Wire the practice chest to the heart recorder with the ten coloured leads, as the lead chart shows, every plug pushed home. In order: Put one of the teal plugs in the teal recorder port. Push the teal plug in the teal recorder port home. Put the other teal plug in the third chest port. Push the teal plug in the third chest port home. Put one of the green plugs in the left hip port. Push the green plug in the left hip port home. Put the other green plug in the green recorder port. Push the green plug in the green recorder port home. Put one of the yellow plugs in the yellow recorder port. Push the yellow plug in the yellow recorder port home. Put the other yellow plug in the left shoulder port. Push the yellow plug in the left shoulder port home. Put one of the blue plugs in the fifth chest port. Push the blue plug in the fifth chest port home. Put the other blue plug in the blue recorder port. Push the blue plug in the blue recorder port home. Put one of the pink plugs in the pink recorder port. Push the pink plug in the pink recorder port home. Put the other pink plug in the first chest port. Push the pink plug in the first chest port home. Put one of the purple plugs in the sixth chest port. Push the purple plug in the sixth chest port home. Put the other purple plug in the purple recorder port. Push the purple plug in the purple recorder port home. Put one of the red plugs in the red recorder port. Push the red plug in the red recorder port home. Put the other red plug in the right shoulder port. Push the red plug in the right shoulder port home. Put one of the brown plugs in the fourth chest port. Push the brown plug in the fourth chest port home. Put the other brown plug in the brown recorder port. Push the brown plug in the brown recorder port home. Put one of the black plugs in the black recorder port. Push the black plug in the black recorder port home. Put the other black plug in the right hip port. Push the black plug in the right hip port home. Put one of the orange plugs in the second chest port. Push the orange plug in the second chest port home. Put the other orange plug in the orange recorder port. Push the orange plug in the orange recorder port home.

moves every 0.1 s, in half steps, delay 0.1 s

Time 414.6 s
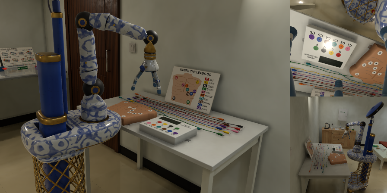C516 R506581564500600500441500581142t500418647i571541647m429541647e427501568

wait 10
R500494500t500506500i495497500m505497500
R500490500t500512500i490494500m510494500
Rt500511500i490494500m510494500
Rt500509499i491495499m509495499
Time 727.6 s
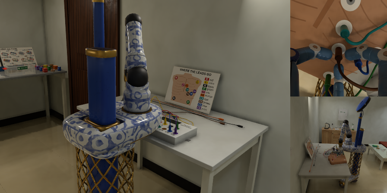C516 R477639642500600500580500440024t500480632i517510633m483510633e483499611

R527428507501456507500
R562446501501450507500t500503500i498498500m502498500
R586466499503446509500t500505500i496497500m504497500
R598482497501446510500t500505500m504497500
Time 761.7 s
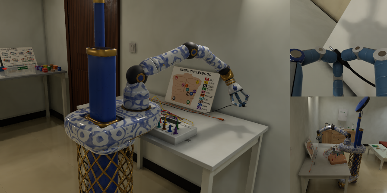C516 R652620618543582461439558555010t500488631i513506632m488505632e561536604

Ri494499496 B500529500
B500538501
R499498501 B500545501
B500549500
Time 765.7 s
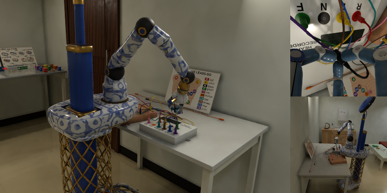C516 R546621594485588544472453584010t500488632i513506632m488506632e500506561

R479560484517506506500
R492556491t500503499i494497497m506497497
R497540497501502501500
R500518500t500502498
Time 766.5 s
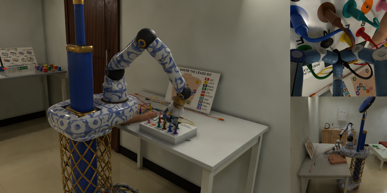C516 R540634590484581557479441578008t500490630i512506633m488505633e501518548

hold
hold
hold
hold
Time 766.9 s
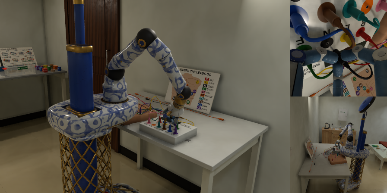C516 R540634590484581557479441578008t500490630i512506633m488505633e501518548

hold
hold
R500508500
R501512499
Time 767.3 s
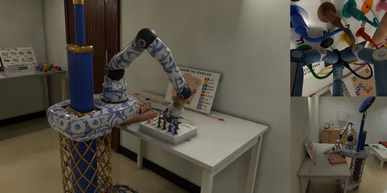C516 R540634590484581557479441578008t500490630i512506633m488505633e501518548

R503512500
R501510504
R501508507
R503508509
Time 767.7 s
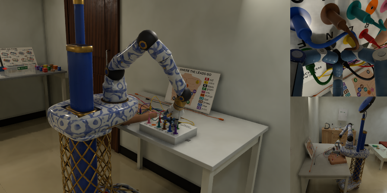C516 R540637590484581557479441578008t500490630i512506633m488505633e503520548

R503506506
R501504501
hold
hold
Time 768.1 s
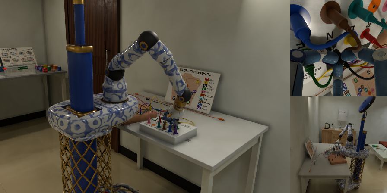C516 R541638591484581557479441578008t500491630i512506633m488505633e504521548

hold
hold
hold
hold
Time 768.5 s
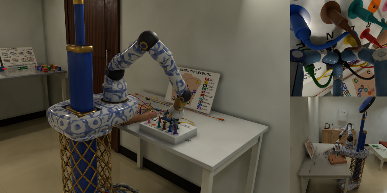C516 R541638591484581557479441578008t500491630i512506633m488505633e504521548

R500502497490500496500
R500502494479500493500t500503499i490495494m511496493
R501500493476500493500t500505497i487493490m514494490
R502500490477500494500t500506497i486493490m515493490
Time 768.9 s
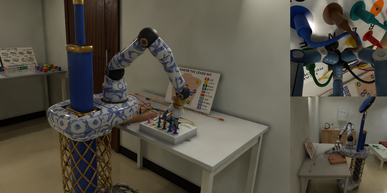C516 R540638590487586549477450583007t500491630i512506633m488505633e504517551

R501504493484500496500
R500506497
R500508497m515493489
R500510497i485492490
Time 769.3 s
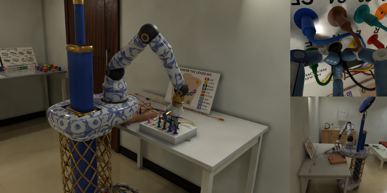C516 R541638589489591541476458587006t500493629i512506633m488505633e504513556

hold
hold
hold
hold
R499504499
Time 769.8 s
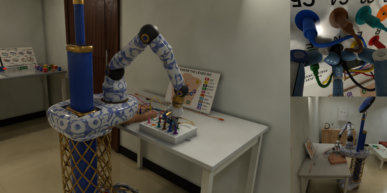C516 R541639589489591541476458587006t500493629i512506633m488505634e504514556

R499506499i486493490m515493490
hold
R500508500
hold
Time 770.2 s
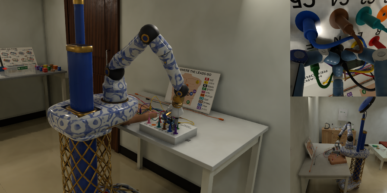C516 R541640588489591541476458587006t500493629i512506633m488505634e504514556

hold
hold
R500504500
R500502500
Rt500501500i490495493m510495492
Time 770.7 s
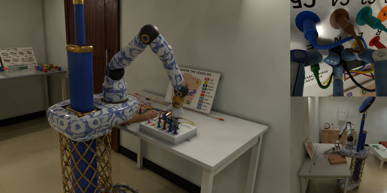C516 R541640588489591541476458587006t500493629i512506633m488505634e505514556

Rt500494502i497499497m502500496
R500502500t500489503i502502499m497503498
Rt500489503i503503499m496504499
R500500500t500491502i504503500m496504500
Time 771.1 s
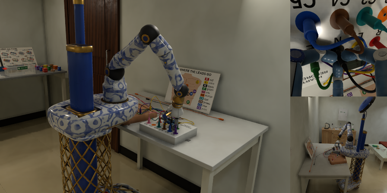C516 R541640588489591541476458587013t500486631i513507632m487506632e505514556

Rt500495502i503503501
Rt500496501i501501500m499501500
Rt500498501
Ri499499500m501500500
R500498500497500500500t500500501
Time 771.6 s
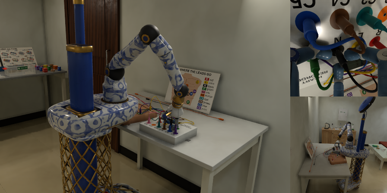C516 R541640588489591541476458587022t500479633i516509632m484509632e505514556

R500498503484500496500t500501500
R499498504469500491500
R499498507462500490500t500502499
R499498507462500490500
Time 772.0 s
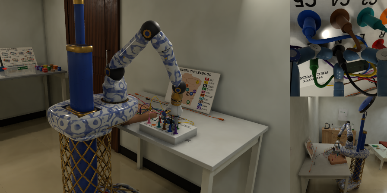C516 R541640588492595530475469592021t500480634i515509632m485509632e506510563

R501498507462500490500
R501496507463500491500
R500496506477500494500
hold
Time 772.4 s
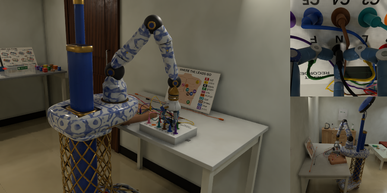C516 R540640589500600502473499596020t500482633i515508632m485509632e509502585

R500500497497500500500i501501501
hold
hold
hold
